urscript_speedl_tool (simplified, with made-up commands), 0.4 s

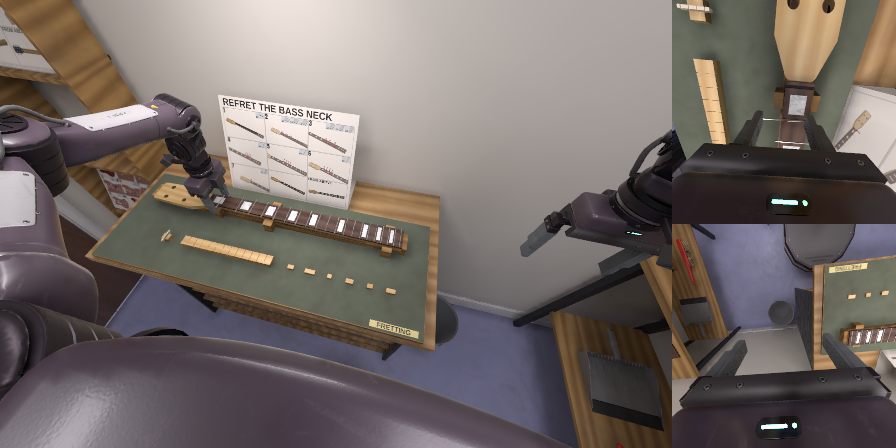R 379 376 199, 0 100 0, -96 0 27, 110. L -355 595 507, 0 100 -1, 25 1 97, 59. Base. Head 16 54. Camera 679, 0 82 58, 100 0 0

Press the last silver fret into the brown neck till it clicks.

right: speedl(in_tool([0.001, -0.001, 0.000, 0.00, 0.00, 0.00]), a=5)
right: rq_move(0)
left: speedl(in_tool([-0.014, 0.040, 0.007, 0.00, 0.00, 0.00]), a=5)
left: rq_move(141)
set_base([0.000, 0.000, 0.000])
set_head([0.00, 0.00])
